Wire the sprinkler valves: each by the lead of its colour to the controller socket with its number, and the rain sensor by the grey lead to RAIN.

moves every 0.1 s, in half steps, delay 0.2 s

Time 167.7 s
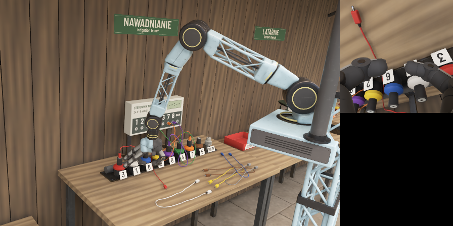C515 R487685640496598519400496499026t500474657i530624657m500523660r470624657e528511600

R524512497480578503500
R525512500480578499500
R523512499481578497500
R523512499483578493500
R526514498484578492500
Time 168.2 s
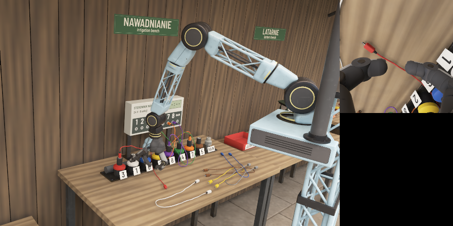C515 R493688639502600503423500563026t500474657i530624657m500523660r470624657e531513612

R525514500485578490500
R524514502487578486500
R525514500488578484500
R524516497490578481500
R523516499491576479500
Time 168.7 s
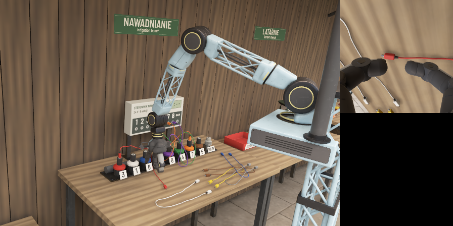C515 R499692639509599486482515597026t500474657i530624657m500523660r470624657e530518617

R523520499492576477500
R522520501493576476500
R525522500493574471500
R523524499494570469500
R521526500495568470500
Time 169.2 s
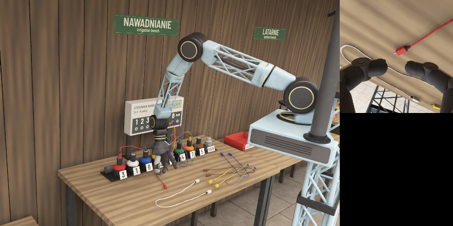C515 R505697638515595471550518584026t500474657i530624657m500523660r470624657e528528618

R514526499497562471500
R512526499497554471500
R506526501498546474500
R504526502499540477500
R501528503499532481500
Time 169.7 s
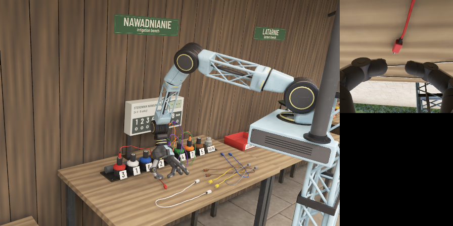C515 R509703638520589459588501547026t500474657i530624657m500523660r470624657e524541618

R502530501499524486500
R500520500499514493500
hold
hold
hold
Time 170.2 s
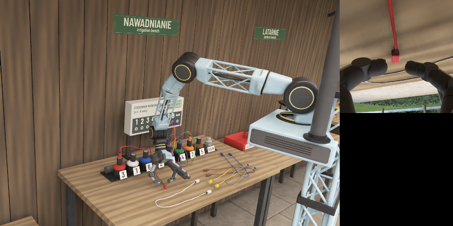C515 R509708638521587455595492529026t500474657i530624657m500523660r470624657e524549618

R499500502500500500500
R501508503
R502522501498502499500
R502528501
R502524501
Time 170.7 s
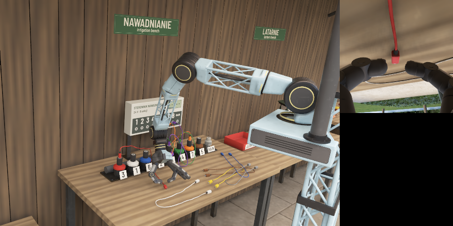C515 R509710638521586454595492529026t500474657i530624657m500523660r470624657e524551619

R500512500
hold
hold
hold
Rt500503500m500497500
Rt500505500m500496500
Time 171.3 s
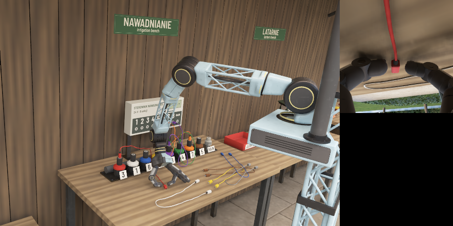C515 R509713638521586454595492529026t500474657i530624657m500523660r470624657e524554620

Rm500496500
Rt500504500m500496500
Rm500496500
Rt500503500m500496500
Rt500503500m500496500
Rt500504500m500496500
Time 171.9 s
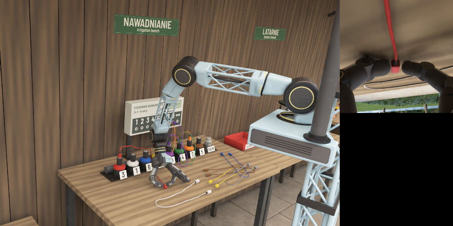C515 R509713638521586454595492529014t500480658i530624657m500517660r470624657e524554620

Rt500502499i500499501m500496498r500500501
Rt500508494i500496504m500485491r500495504
R500500500t500514490i500493506m500476483r500493506
Rt500516490i500491507m500474482r500492506
Rt500517490i500490508m500474483r500492506
Ri500491507r500492506
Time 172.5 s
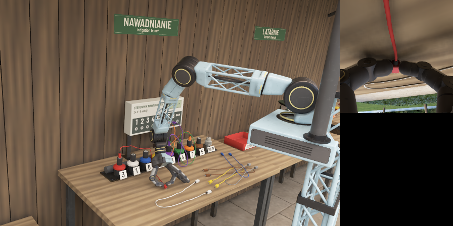C515 R509713638521586454595492529007t500483657i530620661m500514658r470619661e524554620

Ri500492506r500492505
Ri500492506r500492505
Rr500492505
Ri500491506r500492505
Rr500492504
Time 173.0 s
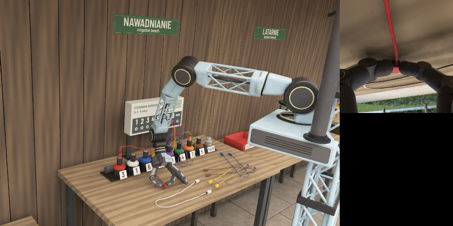C515 R509713638522586455595490529007t500483657i530617664m500514659r470607670e523554619

Rr500493504
Rr500494503
hold
R498498499
R498490499
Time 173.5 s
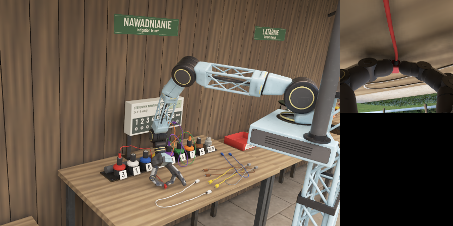C515 R509713638523586455595490529007t500483657i530616664m500514659r470596676e523554619

R500476500
R502460501i500492505e502464496
R500460500i500492505
R501478498499500502500i500492504
R500494500
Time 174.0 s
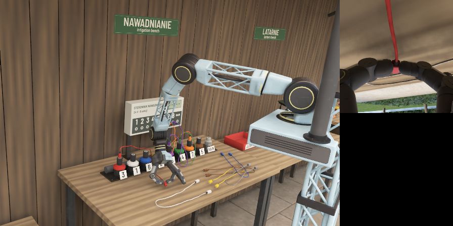C515 R509707638521586454595492529007t500483657i530607671m500514659r470595676e524548618

Ri500495502
Ri500495502
hold
hold
hold
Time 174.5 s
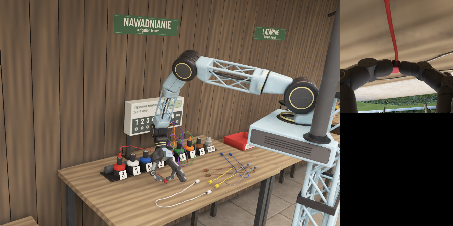C515 R509706638521586454595492529007t500483657i530598675m500514659r470595676e524547618

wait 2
Ri500513493r500516491
Ri500517490r500517490
Ri500517490r500517490
Ri500516489r500516488
Ri500512491r500514489
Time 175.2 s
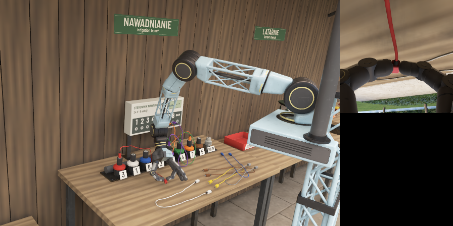C515 R509706638521586454595492529007t500483657i530609669m500514659r470609669e524547618

Ri500511491r500511491
hold
Ri500503497
hold
hold
